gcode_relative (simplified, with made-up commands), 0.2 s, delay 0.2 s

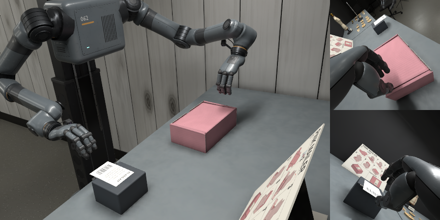R 421 -356 118, 76 3 -65, 65 3 76, 39, tips 17 19 123, 26 75 125, 6 75 124, -15 75 121. L 588 206 159, -8 -2 -100, -5 100 -1, 23, tips 16 -27 124, 25 -67 125, 6 -67 125, -14 -67 121. Base. Camera 1158 -808 627, -60 68 -43, 77 63 -8

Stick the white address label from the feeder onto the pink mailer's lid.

T1 G91 G1 X14.8 Y0.3 Z-11.7 A-0.3 B-2.9 C0.0 S39.3
T2 G91 G1 X0.0 Y0.0 Z0.0 A0.0 B0.0 C0.0 S23.9
